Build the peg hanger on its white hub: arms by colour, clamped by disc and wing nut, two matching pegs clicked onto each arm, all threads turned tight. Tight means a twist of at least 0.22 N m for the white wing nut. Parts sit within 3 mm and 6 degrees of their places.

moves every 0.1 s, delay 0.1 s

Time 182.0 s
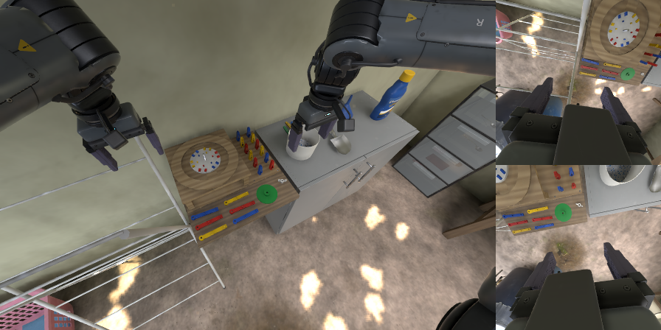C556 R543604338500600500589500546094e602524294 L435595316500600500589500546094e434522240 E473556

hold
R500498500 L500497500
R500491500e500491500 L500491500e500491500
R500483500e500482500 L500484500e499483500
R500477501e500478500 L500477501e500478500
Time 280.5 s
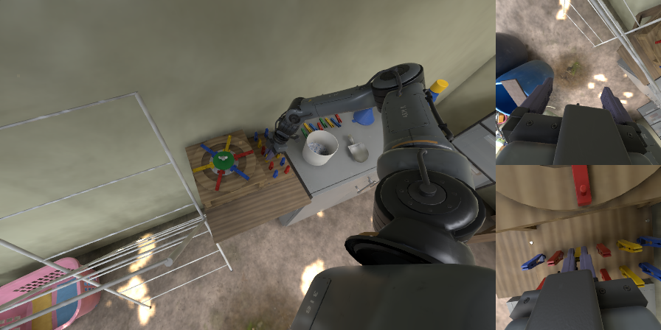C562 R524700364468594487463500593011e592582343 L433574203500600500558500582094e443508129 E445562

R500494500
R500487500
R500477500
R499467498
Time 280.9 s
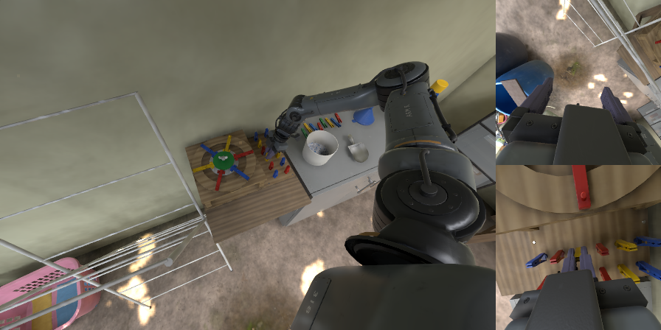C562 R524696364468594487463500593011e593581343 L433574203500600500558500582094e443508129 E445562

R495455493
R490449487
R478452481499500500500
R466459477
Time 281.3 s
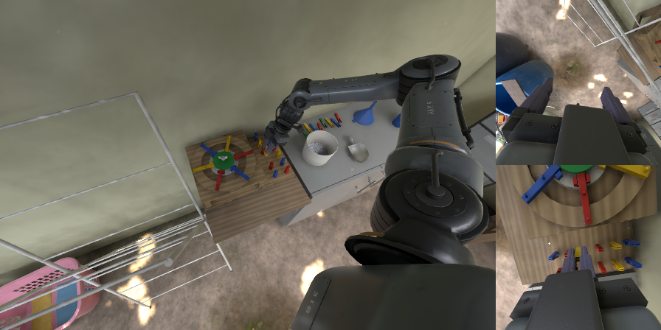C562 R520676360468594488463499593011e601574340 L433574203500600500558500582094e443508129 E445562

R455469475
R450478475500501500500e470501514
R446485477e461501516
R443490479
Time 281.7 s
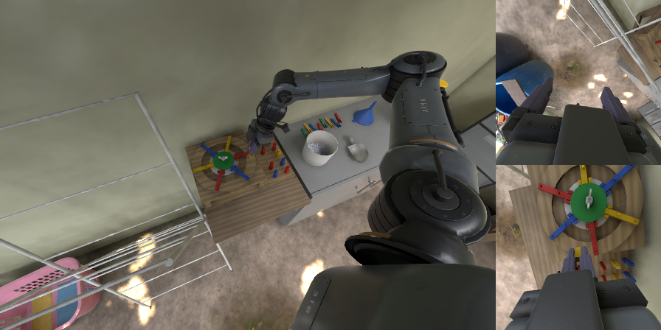C562 R501664349468594488464500593011e594575343 L433575203500600500558500582094e443508129 E445562

R442495481
R442498482
R441501484500501500500
R441502487
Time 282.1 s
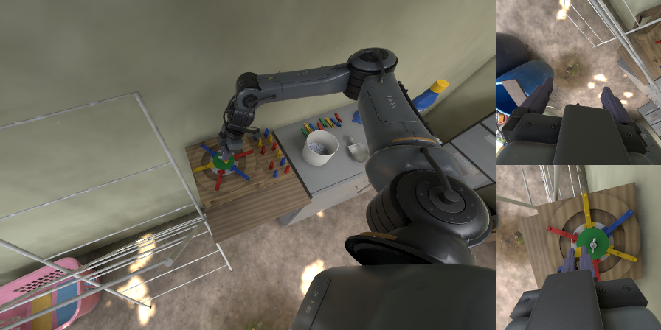C562 R475661341468594488464500593011e572576349 L433574203500600500558500582094e443508129 E445562

R444504490
R448506494e449504494
R457507498e457501493
R468507502e467502493
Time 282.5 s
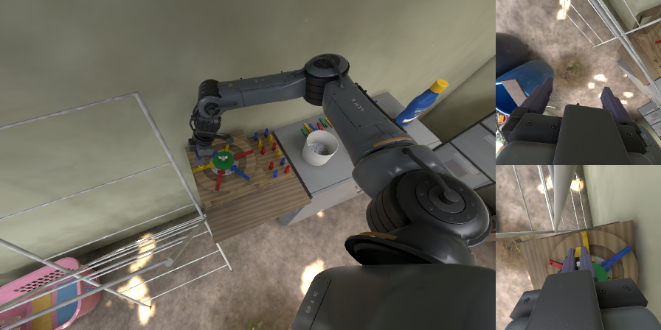C562 R451663337468594488465500594011e547579348 L433574203500600500558500582094e443508129 E445562

R482508504
R491506504
hold
R500501501
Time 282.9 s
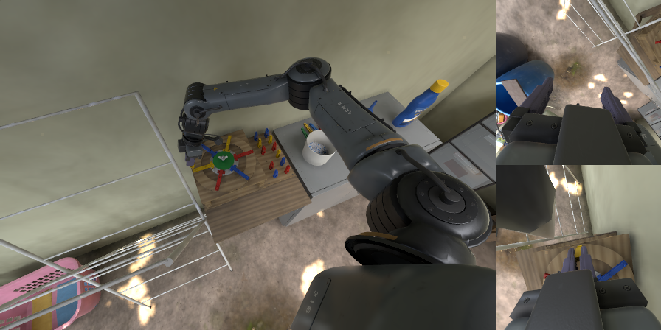C562 R444666339468594488465500594011e537580345 L433574203500600500558500582094e443508129 E445562

hold
hold
R501506499
R501511499
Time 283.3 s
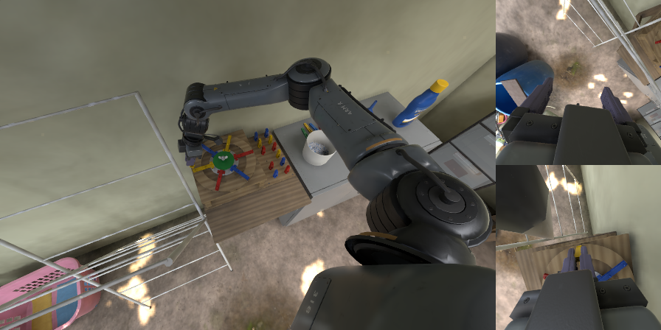C562 R444666339468594488465500594011e537580345 L433574203500600500558500582094e443508129 E445562

R500512499
R500511500
R500513500
R500516500
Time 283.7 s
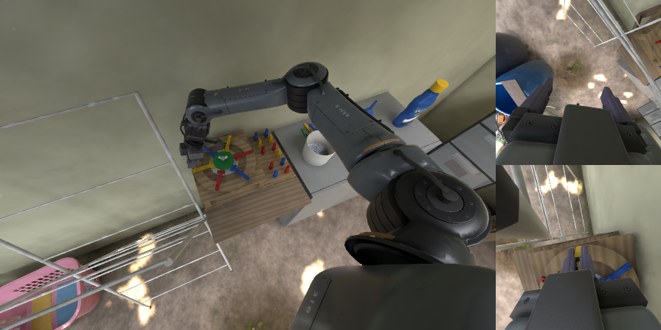C562 R444671339468594488464500593011e537582345 L433574203500600500558500582094e443508129 E445562

R500516500
hold
hold
R501504499
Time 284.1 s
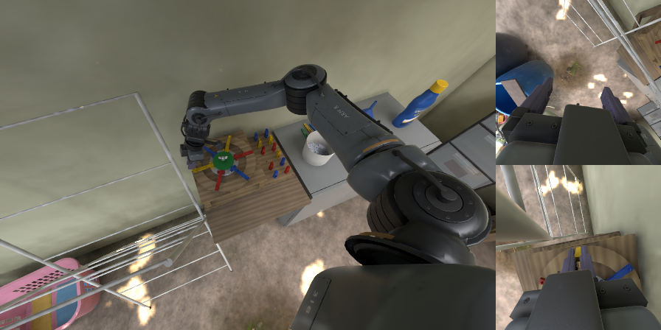C562 R444672339468594487464501593011e536584344 L433574204500600500558500582094e443508128 E445562

R501498499
R501497500
R500497501
hold
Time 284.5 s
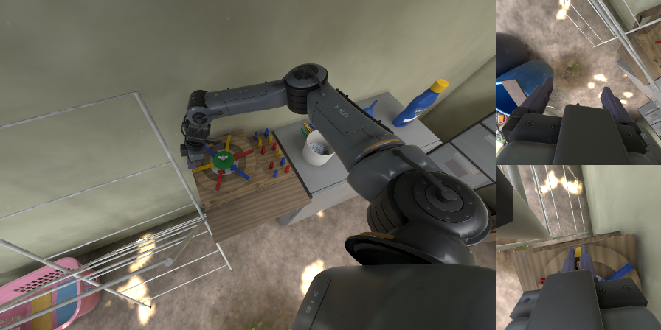C562 R444672339468594488465500593011e537583345 L433574203500600500558500582094e443508129 E445562

hold
R500499500
hold
R500501500
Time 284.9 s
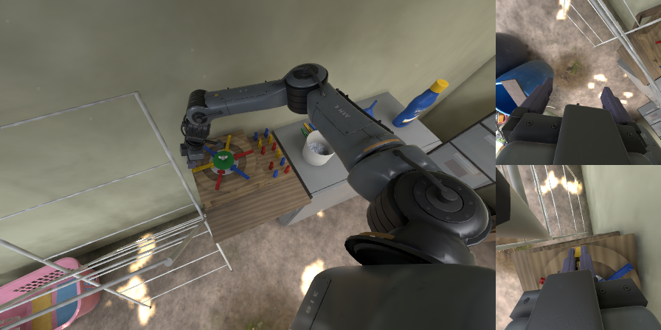C562 R444672339468594488465500594011e537583345 L433574203500600500558500582094e443508129 E445562

R500502500500500500519
R500502500
hold
hold
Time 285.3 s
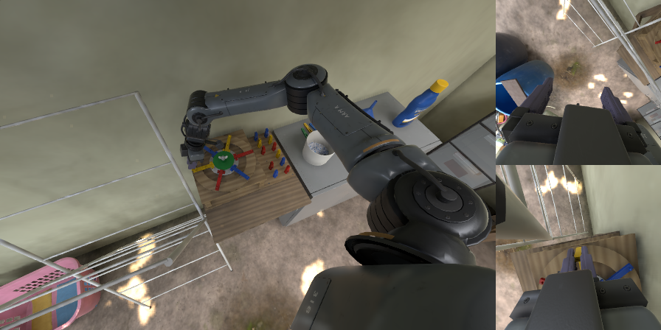C562 R444672339468594488465500594021e537584345 L433574203500600500558500582094e443508129 E445562

hold
hold
R500498500
R500490500
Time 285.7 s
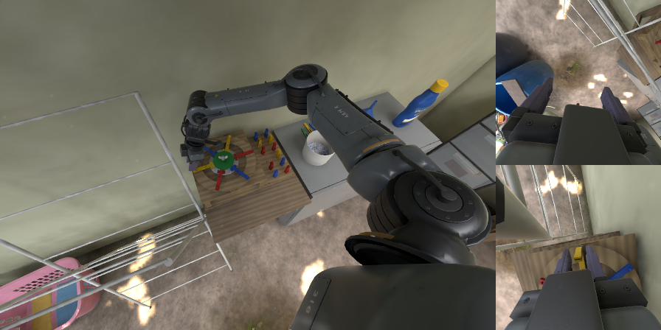C562 R444672339468594488465500594030e537583345 L433574203500600500558500582094e443508129 E445562

R502481501
R508471505
R516466511
R531475521e530484509
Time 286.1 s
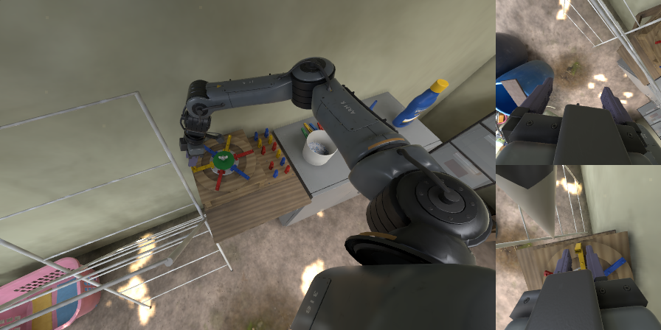C562 R446662340468594488465500594030e539580346 L433574203500600500558500582094e443508129 E445562

R544491529500499500500e542490508
R551506532e544496506
R550514532e541501503
R548518532500499500500
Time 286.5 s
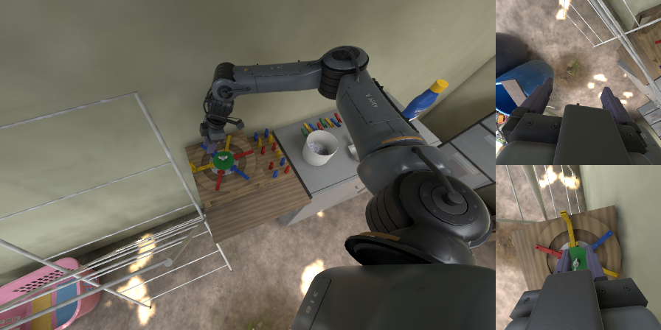C562 R465660353468594488464500593030e556575349 L433574203500600500558500582094e443508129 E445562

R548521532
R548523531500499500500
R547525531
R546526531500499500500
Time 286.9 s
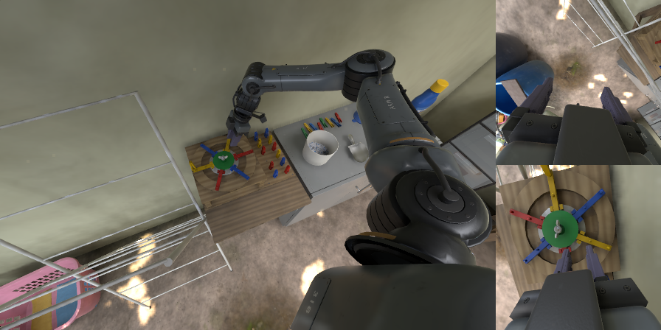C562 R487669367468594487462500593030e571577349 L433574203500600500558500582094e443508129 E445562

R546527530
R543527528
R539526526500499500500e505502498
R532523521e501503499
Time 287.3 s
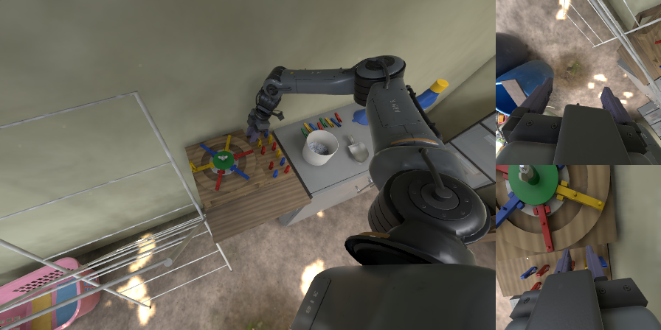C562 R506681380468594487461500592030e579580347 L433574203500600500558500582094e443508129 E445562

R523519516
R514515509
R506509504
R501504501
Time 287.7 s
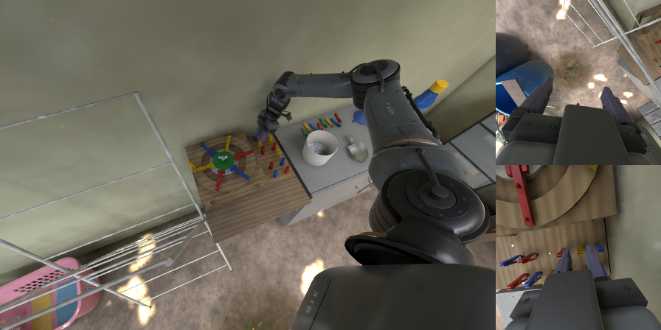C562 R515689386468594486461500592030e579582347 L433574203500600500558500582094e443508129 E445562

hold
hold
R500509500500501500500
R500518500
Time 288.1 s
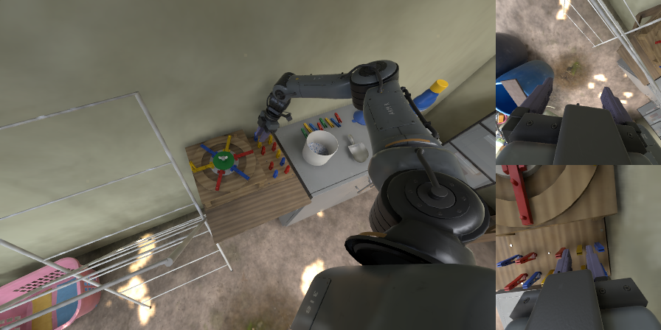C562 R515690386468594487461500592030e579583347 L433574203500600500558500582094e443508129 E445562

R499521499
R499519500
R500514500
R501508500500501500470
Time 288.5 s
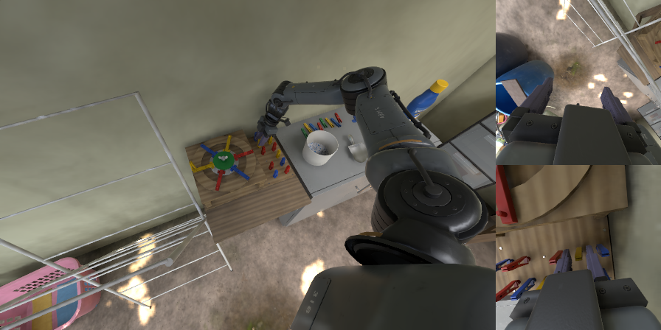C562 R515699386468594486462500592030e575587347 L433574203500600500558500582094e443508129 E445562

hold
hold
hold
hold
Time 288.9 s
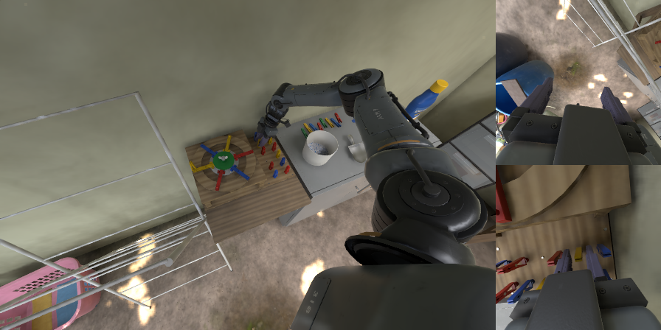C562 R515700386468594487462500593022e574588346 L433574203500600500558500582094e443508129 E445562

hold
hold
R500494500
R500486500
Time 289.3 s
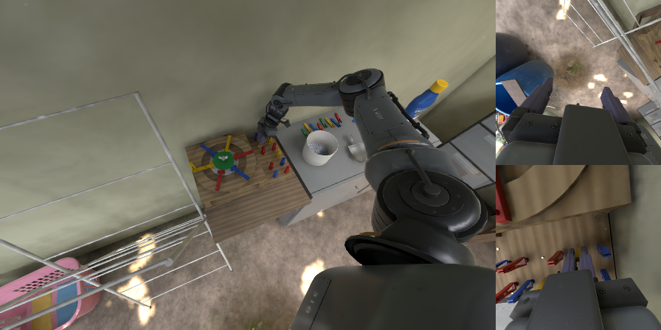C562 R515699386468594487462500593011e574588346 L433574203500600500558500582094e443508129 E445562

R500475500
R499465500
R494453497
R487444492
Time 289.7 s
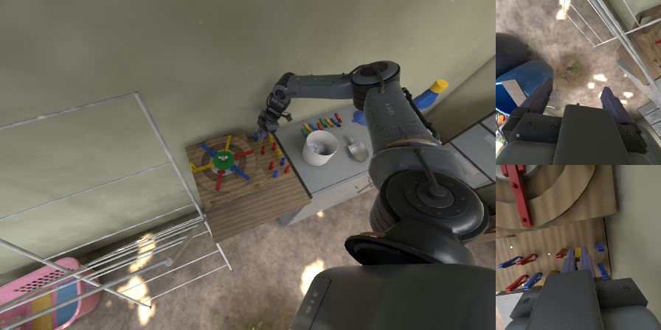C562 R515687385468594487463500593011e579583347 L433574203500600500558500582094e443508129 E445562

R475446484
R465454477
R456464472e487490505
R450473469500501500500e479492506
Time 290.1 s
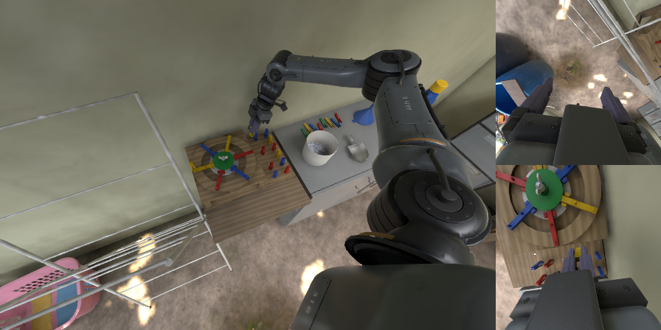C562 R502665378468594487463500593011e583576346 L433574203500600500558500582094e443508129 E445562

R447482467
R446489465
R446495465499501500500
R446499466
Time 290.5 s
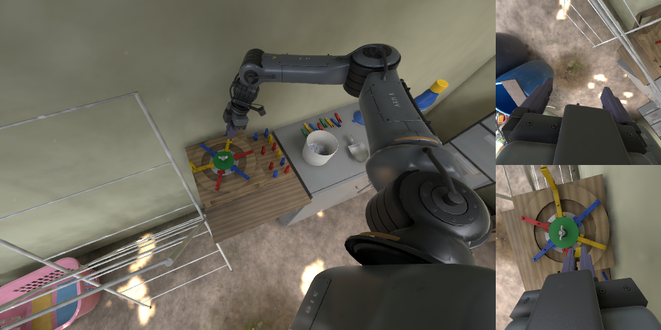C562 R479657363468594488464500593011e572574349 L433574203500600500558500582094e443508129 E445562

R448505467e457504500
R454511470e458505498
R466517478
R478521486
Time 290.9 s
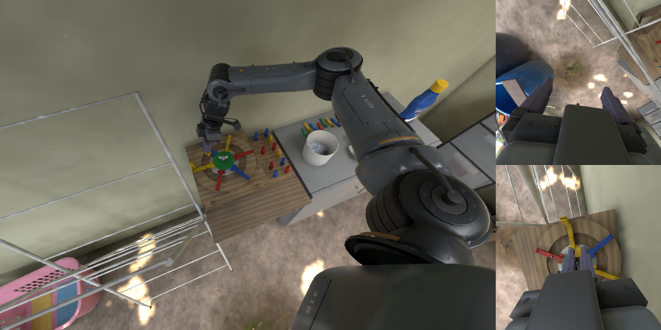C562 R458661349468594487464501593011e553576349 L433574203500600500558500582094e443508129 E445562

R490518493
R497511498
R500506501
hold
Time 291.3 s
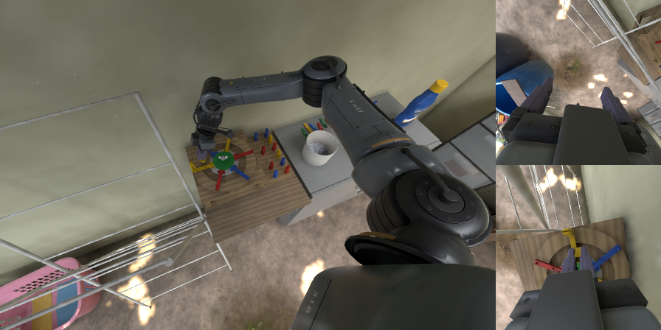C562 R454668347468594487464500593011e546580348 L433574203500600500558500582094e443508129 E445562

hold
hold
R502501495
R504503490
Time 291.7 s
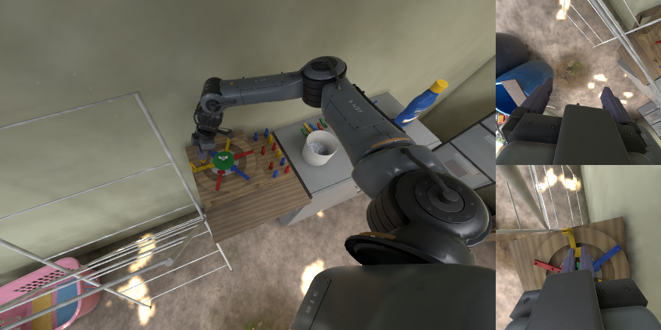C562 R454668347468594487464500593011e546580348 L433574203500600500558500582094e443508129 E445562

R504505490
R502506493
R501506497
R500508499
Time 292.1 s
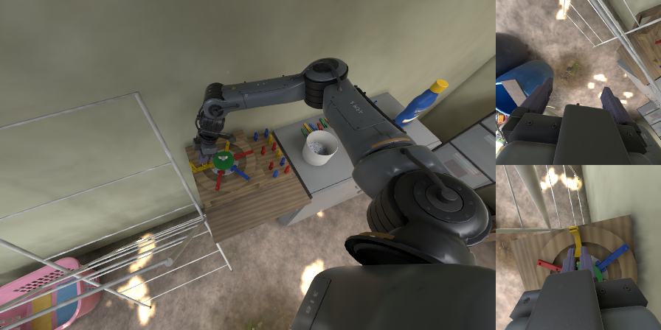C562 R455670343468594487464500593011e548582348 L433574203500600500558500582094e443508129 E445562

R500512500
R500515500
R500515499501500500500
hold
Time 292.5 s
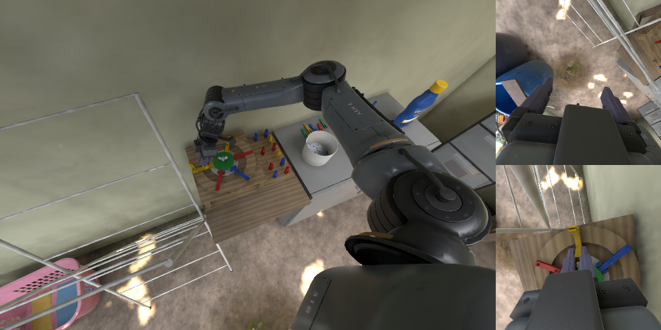C562 R455673343468594487464501593011e547583347 L433575204500600500558500582094e443508128 E445562

hold
R501504500
R501498500
R500497500
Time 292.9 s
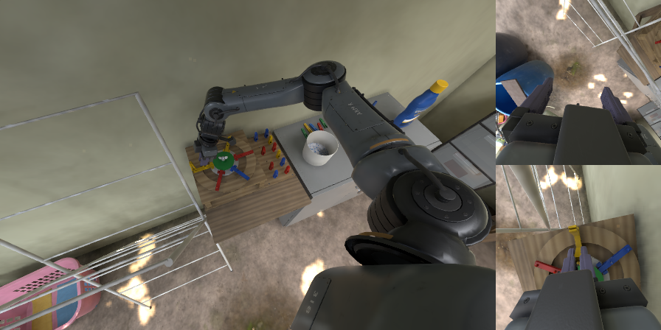C562 R455673343468594487464500593011e548583347 L433574203500600500558500582094e443508129 E445562

R500497500
hold
hold
hold
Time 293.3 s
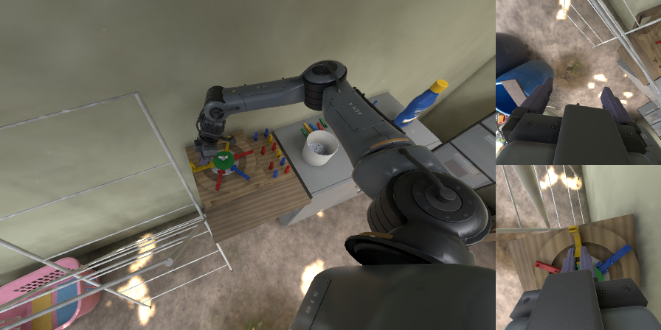C562 R455672343468594488464500593011e548583347 L433574203500600500558500582094e443508129 E445562

R500500500
R500502500500500500519
hold
hold
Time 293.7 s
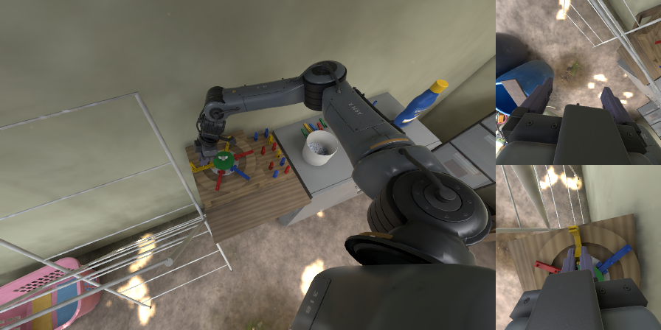C562 R455673343468594488464500593011e548583347 L433574203500600500558500582094e443508129 E445562

hold
hold
hold
R500499500
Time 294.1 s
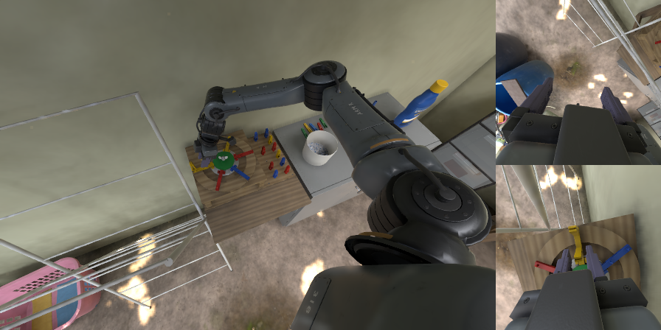C562 R455672343468594488464500593030e548583347 L433574203500600500558500582094e443508129 E445562

R500491500
R501481500
R507470500e509484504
R516465501
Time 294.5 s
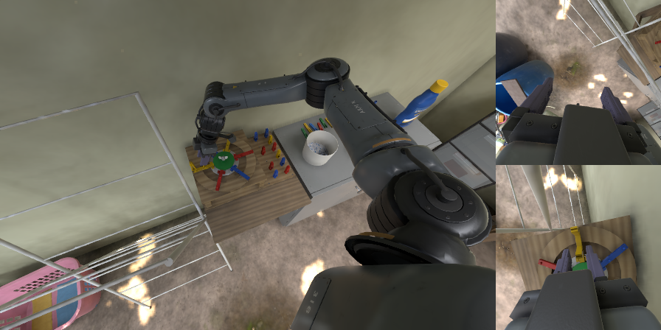C562 R456667343468594488464500593030e549581348 L433574203500600500558500582094e443508129 E445562

R534472501
R550485500500499499500
R558500499
R558509500
